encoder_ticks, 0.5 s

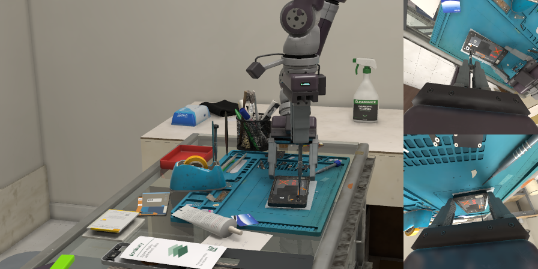R joints -20 43 57 61 76 37 -148, 402 74 25, -8 59 -80, -99 -14 0, 74. L joints 0 15 38 110 0 17 -158, 363 191 142, 0 0 -100, 38 -92 0, 14. Torso joints 919. Base. Camera 121 1414 486, 33 -91 -26, -94 -33 -3
1821,2534,2695,2741,2912,2472,366,74,2051,2216,2478,3301,2049,2244,254,14,919,0,0,2048

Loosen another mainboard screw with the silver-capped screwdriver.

1821,2534,2695,2741,2912,2472,365,68,2049,2217,2482,3303,2044,2235,180,0,919,0,0,2048
